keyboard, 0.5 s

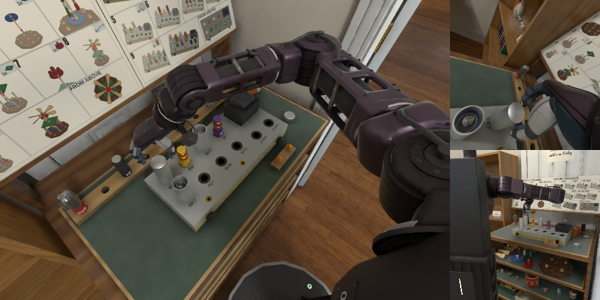R -160 448 286, 0 100 -1, -99 0 -15, 50, tips 13 8 104, 20 71 105, 5 70 105, -8 34 55, -19 34 48. Base. Camera 614, -1 83 56, 100 1 0

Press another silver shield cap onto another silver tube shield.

> d61 r19 w86 e15 little 1 -1 1
